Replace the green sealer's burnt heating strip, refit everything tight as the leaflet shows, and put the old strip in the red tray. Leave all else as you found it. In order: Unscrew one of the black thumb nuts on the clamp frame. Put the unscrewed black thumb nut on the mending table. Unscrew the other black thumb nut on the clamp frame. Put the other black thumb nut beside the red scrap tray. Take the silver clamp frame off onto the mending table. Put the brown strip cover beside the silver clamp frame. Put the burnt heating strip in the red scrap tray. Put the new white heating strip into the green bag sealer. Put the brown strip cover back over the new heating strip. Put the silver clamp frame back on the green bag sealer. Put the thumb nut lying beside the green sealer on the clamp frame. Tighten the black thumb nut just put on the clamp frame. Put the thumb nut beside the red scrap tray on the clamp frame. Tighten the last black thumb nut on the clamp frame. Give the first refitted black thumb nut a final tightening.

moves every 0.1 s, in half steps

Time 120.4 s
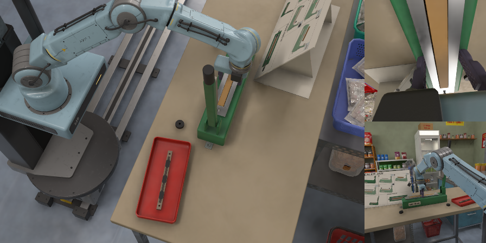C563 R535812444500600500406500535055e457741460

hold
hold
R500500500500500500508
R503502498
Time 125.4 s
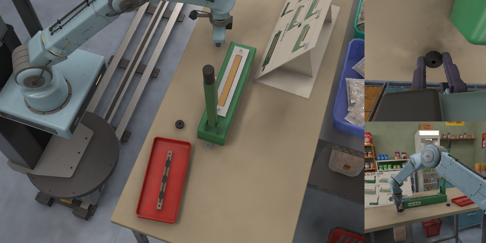C563 R522823498500600500493500400027e452737475

R509432485500470500500
R513436475500448500500
R518452465500428500500
R524470459500418500500
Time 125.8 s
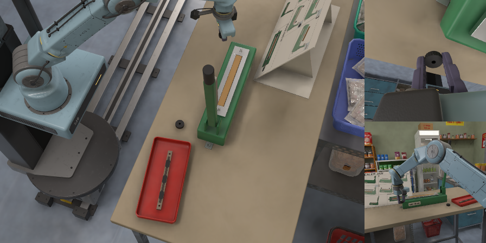C563 R525810493500600500530500405027e451734469

R525480457500412500500
R525486457500412500500
R524486456500412500500
R522486457500410500500
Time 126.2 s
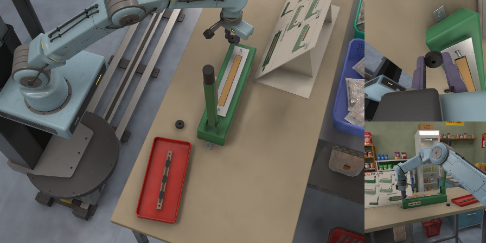C563 R530806484499600500582500443027e454737461

R524484459502410499500
R523488462502420499500
R518490465499432498500
R511498476499450498500
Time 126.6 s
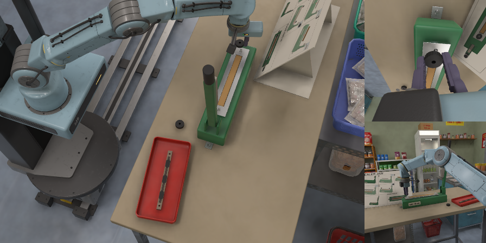C563 R534804476500600500600500495027e457740454

R507508487500470500500
R503510495
R502504499500496500500
hold
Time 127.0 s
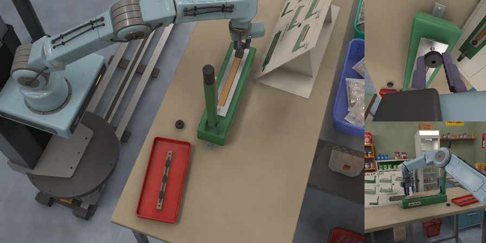C563 R536804473500600500599500515027e458741453

R500500500
hold
R500502500
R500506500
R500510500
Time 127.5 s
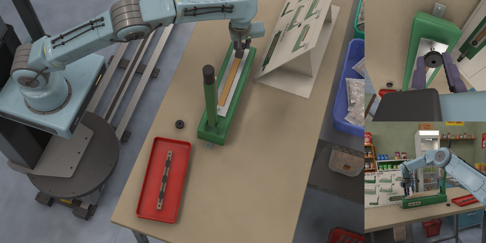C563 R536805473500600500599500515027e458741453

R500510500
R500510500
R500510500
R500510500
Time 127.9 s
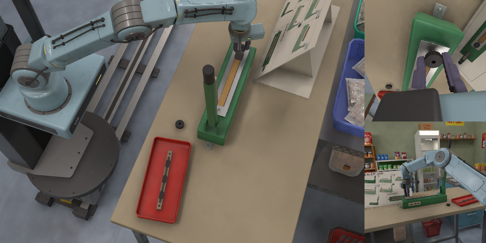C563 R536807473500600500599500515027e458742453

R500510500
R500508500
R500504500
hold
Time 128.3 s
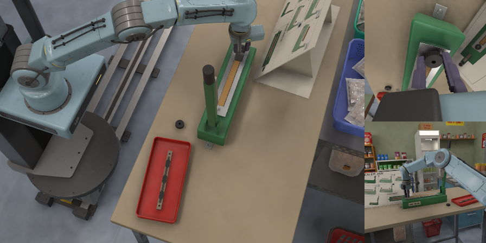C563 R536809473500600500599500515027e458742453

hold
R499500506500544500500
R500502510500586500500
R503502510500600500500
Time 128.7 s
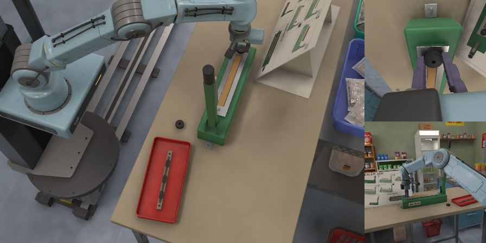C563 R536809475500600500596500473026e458742455

R504502512501604502500
R507502509500604500500
R509502508500606500500
R509502505501608502500
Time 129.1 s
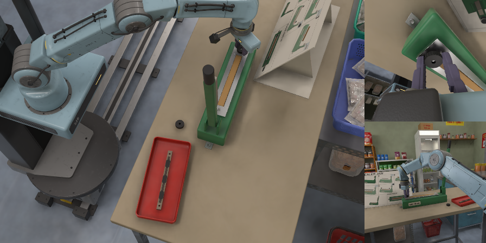C563 R537809477500600500548500412026e458743460

R511502504501610502500
R511502501501610502500
R512502499501610502500
R512502496501612502500
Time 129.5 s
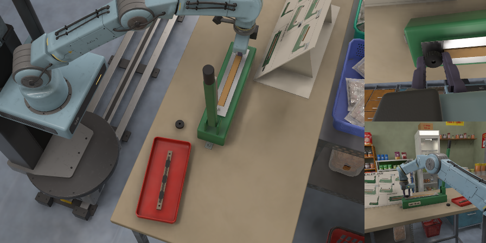C563 R540809477500600500466500406026e460746465

R511502494501610502500
R508502491501610502500
R507502489500610500500
R505502486500610500500
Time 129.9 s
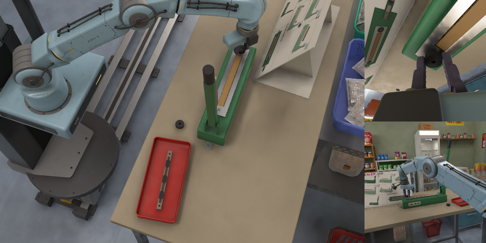C563 R542809475500600500407500463026e461749469

R502502486501608502500
R500502487501606502500
R497502487501606502500
R495502487500606500500
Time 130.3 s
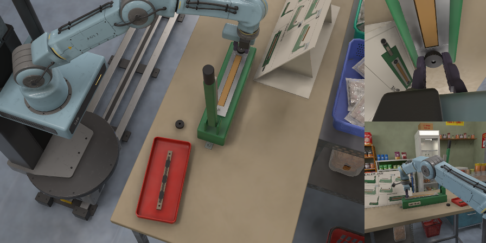C563 R542809473500600500405500533026e461750471

R491502489498606501500e495492509
R493502491500588503500
R498502491500546500500
R505502493500496500511
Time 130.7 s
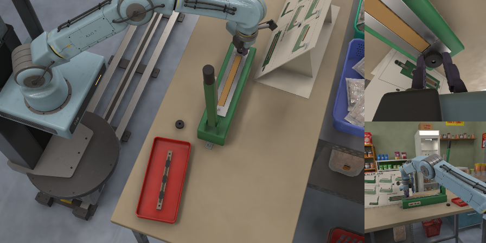C563 R541809471500600500440500580026e460749473

R512502499500444500500
R514502505500408500500
R508500514500396500500
R505500516499394498500
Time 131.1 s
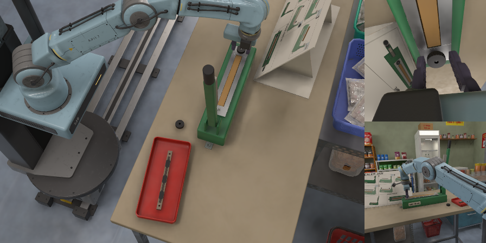C563 R543809473500600500403500525037e462751470

R502500516500392500500
R500500516500394500500
R495500514500392500500
R491500517500390500500
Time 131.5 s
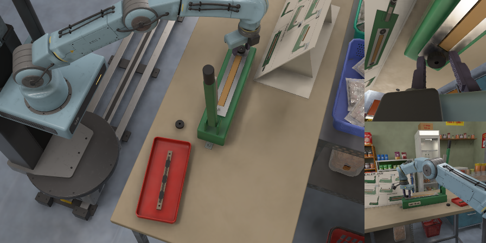C563 R543809476500600500411500455037e462751468

R488500514500390500500
R487500510500392500500
R485498507499390498500
R481500505499388498500
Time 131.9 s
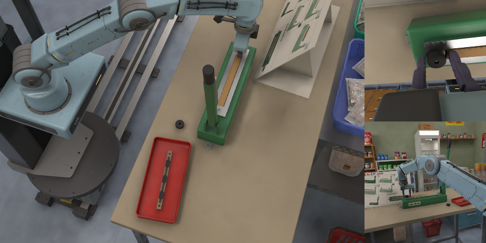C563 R540809478500600500485500401037e460747466

R482500499500390500500
R483498495500390500500
R485500494500392500500
R487500493500394500500
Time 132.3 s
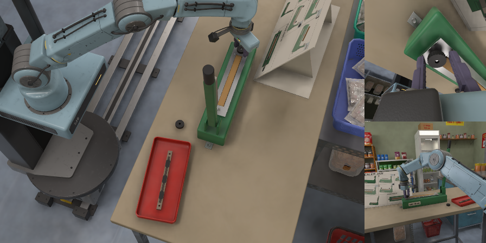C563 R536809477500600500563500422037e458743461

R489500489500396500500
R492500486502394499500
R498498484502398499500
R502500483500400500493
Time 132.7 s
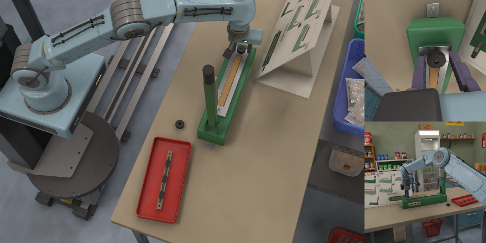C563 R535809475500600500598500482037e457741455

R504500489500428500500
R505500496500468500488
R505500503500520500500
R502500509500568500500
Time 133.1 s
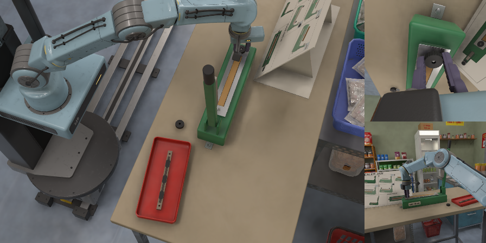C563 R536809474500600500600500500027e458742453

R501502512500596500500
R503502510500604500494
R506502511500604500500
R507502509500606500500
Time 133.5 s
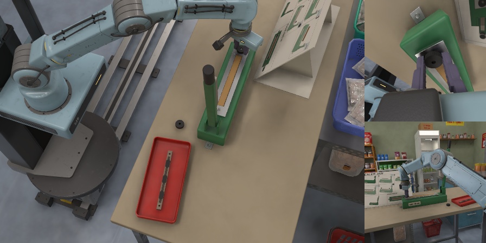C563 R537809476500600500570500429026e458742459

R509502508500608500500
R511502504501608502500
R511502501501610502500
R512502499501610502500
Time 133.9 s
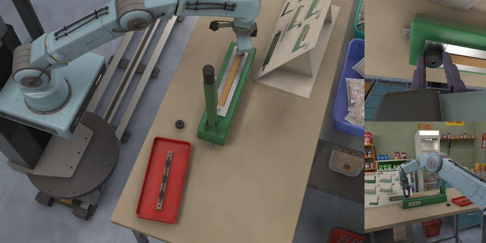C563 R539809477500600500495500400026e459745464

R512502496501610502500
R511502494501610502500
R509502493501612502500
R507502489501612502500
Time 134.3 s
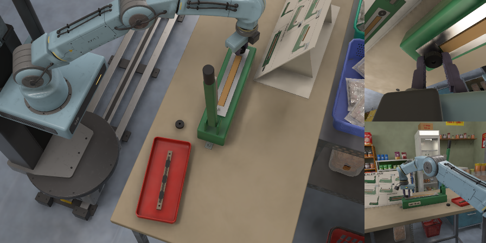C563 R542809476500600500422500437026e461748468

R506502488500610500500
R503502488500610500500
R500502487501608502500
R497502487501606502500e500498503
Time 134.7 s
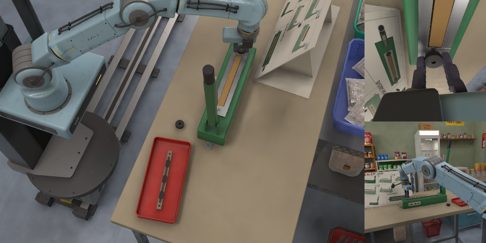C563 R542809473500600500401500515026e461750471

R496502488500604500500e497494505
R493502488500606500500
R493502491501602502500
R493502495500564500500
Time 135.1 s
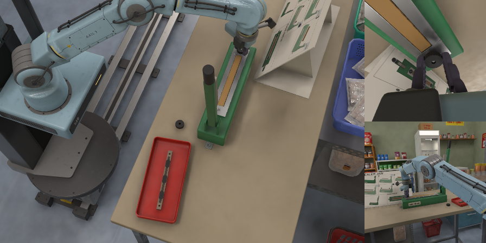C563 R541809471500600500433500575026e460749473

R498502497500524500500
R499502498
hold
R499502498500498500511
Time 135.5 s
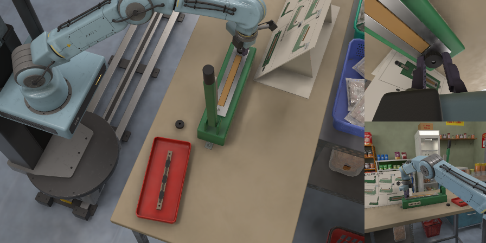C563 R541809471500600500442500581026e460748473

R502502496
R505502493498494501500
R507500499500460500500
R511498507500418500500
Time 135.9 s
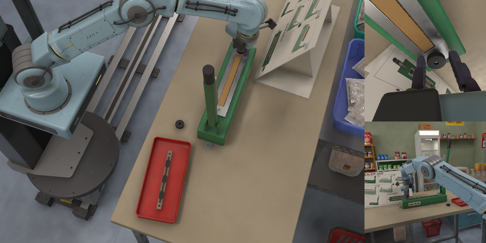C563 R542809471500600500425500567037e460750472

R510498513500398500500
R507502515500396500500
R504500515500394500500
R501498517500394500500
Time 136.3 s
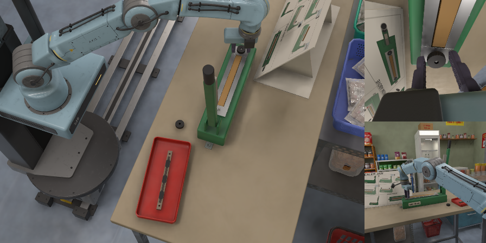C563 R543809474500600500400500493037e462752469

R498500517500394500500
R492500516499390498500
R488500514499390498500
R487500513500390500500
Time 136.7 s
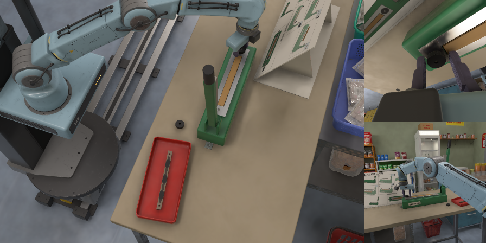C563 R542809477500600500439500421037e461750468

R486500508500390500500
R484500505500390500500
R481498502500388500500
R483498498500388500500
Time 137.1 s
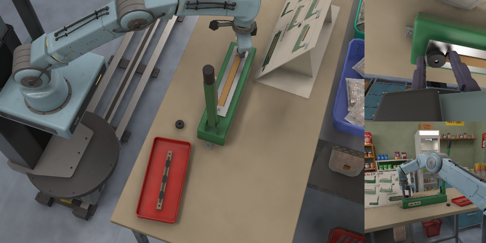C563 R538809478500600500518500402037e459745464

R483500495500390500500
R485500491500394500500
R489500489499394498500
R490500487499394498500
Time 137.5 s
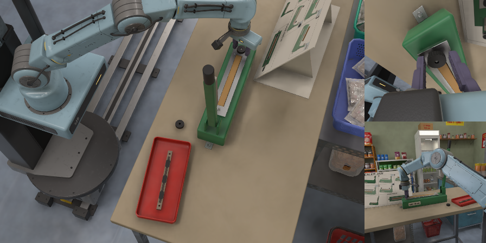C563 R535809476500600500584500447037e458742459

R493500485500396500500
R498500484500398500500
R505500486502410499493
R505498493502450499500
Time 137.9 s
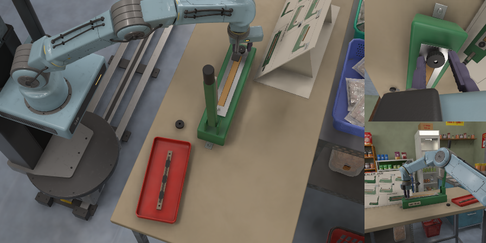C563 R535809473500600500599500513032e458741453

R506500501500498500487
R505500506500550500500
R502502509501588502500
R503502510501602502500
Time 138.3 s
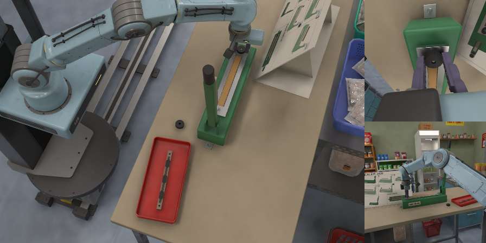C563 R536809475500600501595500470027e458742455

R505502509500604500494
R507502509498606501500
R508502507498606501500
R509502505500608500500
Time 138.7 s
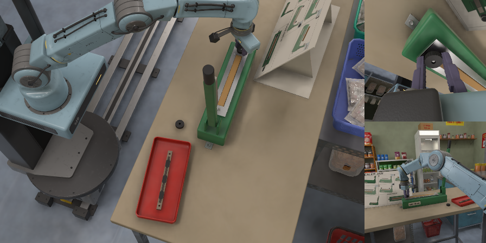C563 R538809477500600500544500410026e458743461

R510502503501608502500
R511502501501612502500
R512502499501612502500
R511502494501612502500
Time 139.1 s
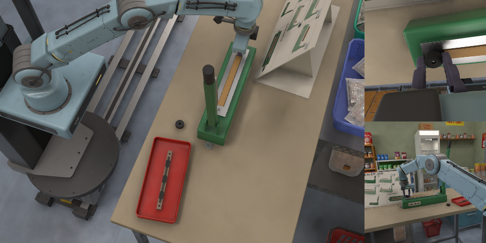C563 R540809477500600500462500407026e460746466

R509502493501610502500
R508502491501612502500
R507502489501610502500
R503502488501610502500
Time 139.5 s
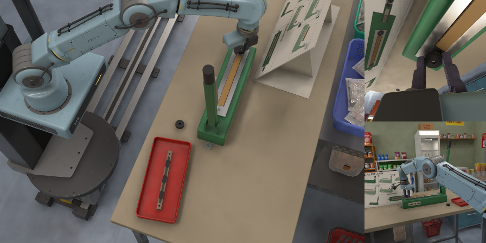C563 R542809475500600500405500467026e461750469

R500502487500606500500
R499502488500604500500e498498504
R496502488500606500500
R494502489501606502500
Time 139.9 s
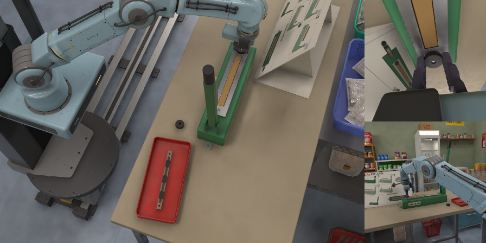C563 R542809472500600500411500546026e461750471

R491502489501606502500
R495502491500582500500
R500502490500538500500
R506502495500486500511
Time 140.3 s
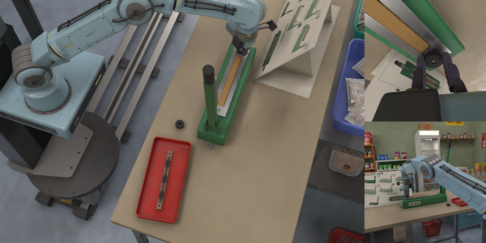C563 R541809471500600500440500580026e460749473

R513502500500434500500
R513502507500404500500
R508500514500394500500
R504500515500392500500
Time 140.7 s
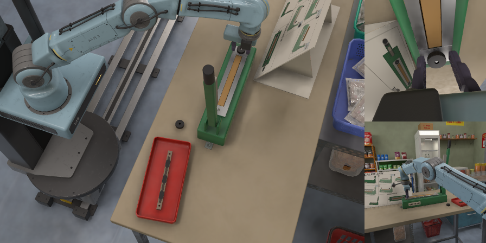C563 R543810473500600500402500522037e462752470

R501500517500392500500
R498500517499394498500
R495500517499394498500
R491500515500388500500
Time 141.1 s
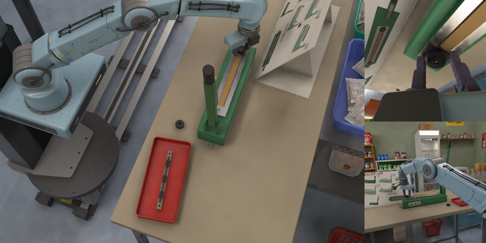C563 R543810476500600500418500442037e462751468

R487500513500390500500
R486498508500392500500
R483498508499388498500
R484502505499388498500
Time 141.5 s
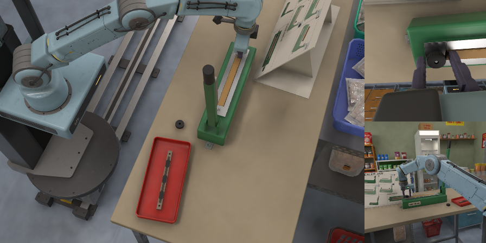C563 R539810478500600500489500401037e460747466

R482500499500388500500
R483500495500392500500
R485498494500394500500
R485498491500394500500
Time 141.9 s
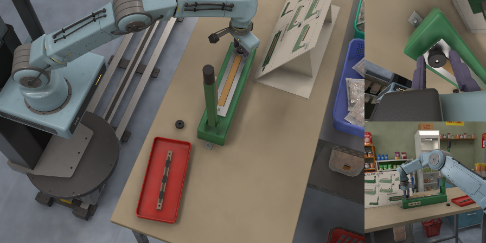C563 R536809477500600500566500425037e458743461

R489500486500396500500
R493500485500396500500
R499500486500396497500
R502500486502400499500
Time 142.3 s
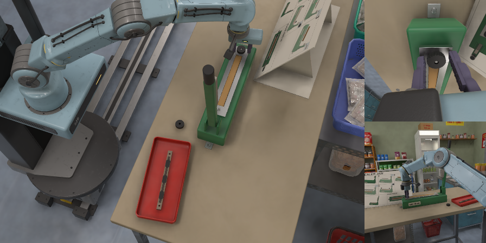C563 R535810474500600500600500495037e457741455

R501498489500434500500
hold
R500500500500496500500
hold
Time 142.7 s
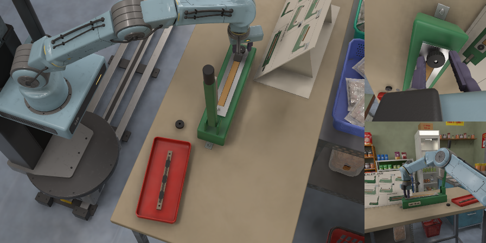C563 R535809473500600500599500515037e458742453

hold
R503500500500500500493
R506500501500508500485
R504502505500544500500
R500502510500580500500
